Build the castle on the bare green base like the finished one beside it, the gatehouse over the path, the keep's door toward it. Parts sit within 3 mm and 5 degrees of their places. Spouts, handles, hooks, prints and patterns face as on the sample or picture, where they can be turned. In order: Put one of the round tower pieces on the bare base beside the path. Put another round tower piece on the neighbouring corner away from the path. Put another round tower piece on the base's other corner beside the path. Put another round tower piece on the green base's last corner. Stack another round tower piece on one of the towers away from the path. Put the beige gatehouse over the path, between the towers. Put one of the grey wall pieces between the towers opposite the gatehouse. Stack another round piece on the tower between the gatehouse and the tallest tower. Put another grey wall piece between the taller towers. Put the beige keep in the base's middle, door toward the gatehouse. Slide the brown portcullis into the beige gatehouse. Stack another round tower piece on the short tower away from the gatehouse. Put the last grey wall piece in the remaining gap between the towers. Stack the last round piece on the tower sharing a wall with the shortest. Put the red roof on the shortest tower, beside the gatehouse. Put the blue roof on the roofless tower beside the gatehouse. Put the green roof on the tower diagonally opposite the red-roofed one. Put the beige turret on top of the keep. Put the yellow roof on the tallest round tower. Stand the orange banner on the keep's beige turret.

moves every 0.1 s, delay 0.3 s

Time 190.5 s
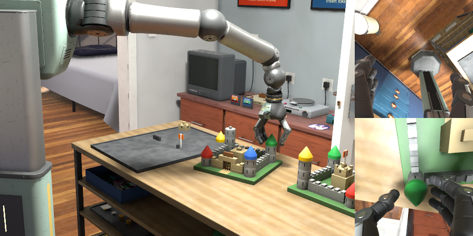C515 R588627647503600502418501558056t500464645i523535646m500538647r477534646e526522613 L330546735500600500599500489126t500576645i523426647m500426647r477426647e279462681

R486473515
R479480525501501499500
R472488535
R467495542501500500500
R466501543501500500500
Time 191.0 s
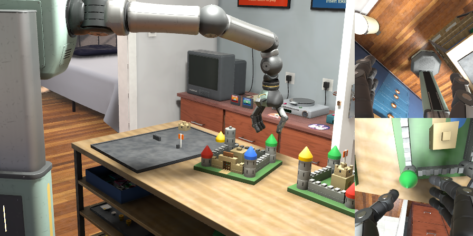C515 R585615652503600503418501558054t500464645i523535647m500535647r477535646e526519609 L330545734500600500599500489126t500576645i523426647m500426647r477426647e279462681

R466504544502500499500
R466506542
R466506542501500500500
R466506542502501500500
R465507543
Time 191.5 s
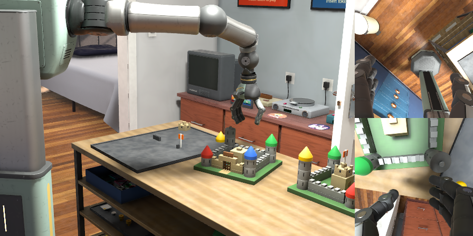C515 R568615675505600505419502558054t500463645i523534647m500535647r477535646e526519612 L330546735500600500599500489126t500576645i523426647m500426647r477426647e280462681

R466507543502500499500
R466506543e494505535
R466506542502500499500
R466505543
R466507541
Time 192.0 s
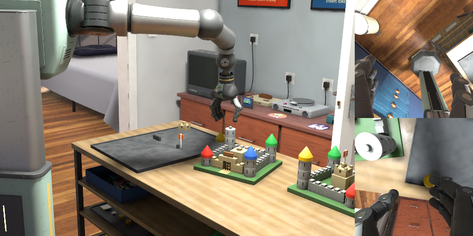C515 R551619699506600507419501559054t500463645i523534647m500535647r477535646e525523626 L330546735500600500599500489126t500576645i523426647m500426647r477426647e279462681

R466507543501500499500
R466507542502501499500
R465506543
R466506542502500499500
R466506542502500499500
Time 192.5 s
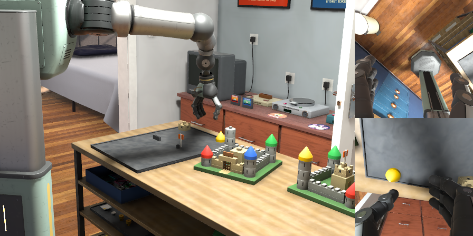C515 R533623723508599509419501559054t500463645i523535647m500535647r477535646e520527646 L330546735500600500599500489126t500576645i523426647m500426647r477426647e279462680

R469507538
R473508533501500499500
R479510526502500499500
R484511518
R491511509
